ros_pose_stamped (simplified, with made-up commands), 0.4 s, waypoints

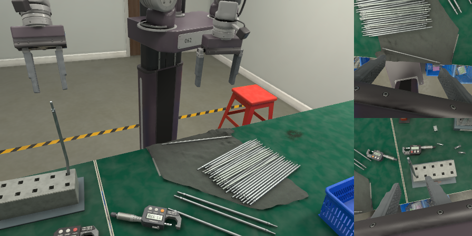R 187 -619 1071, 45 -13 -88, -29 -96 0, 52. L 352 -170 1038, 0 -1 -100, -41 -91 0, 110. Camera 803 -750 1358, -61 57 -55, 65 76 6
right_pose: {position: {x: 0.1874, y: -0.6192, z: 1.0710}, orientation: {x: 0.960, y: -0.142, z: 0.239, w: 0.035}}
right_gripper: {position: 0.0525}
left_pose: {position: {x: 0.3524, y: -0.1705, z: 1.0384}, orientation: {x: 0.977, y: -0.212, z: 0.002, w: 0.002}}
left_gripper: {position: 0.1100}

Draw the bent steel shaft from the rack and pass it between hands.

right_pose: {position: {x: 0.2332, y: -0.6331, z: 1.0266}, orientation: {x: 0.953, y: -0.146, z: 0.263, w: 0.036}}
right_gripper: {position: 0.0328}
left_pose: {position: {x: 0.3527, y: -0.1708, z: 1.0383}, orientation: {x: 0.977, y: -0.212, z: 0.001, w: 0.002}}
